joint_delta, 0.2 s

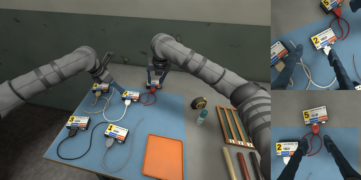R joints 67 38 -58 97 100 -125 -74, 626 -235 975, 32 -8 -95, -26 -97 -1, 43. L joints 77 23 -76 86 99 -80 25, 634 -27 964, 25 -43 -87, -86 -51 0, 70. Camera 101 -17 1432, 71 -15 -68, -20 -98 0

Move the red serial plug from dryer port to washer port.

done
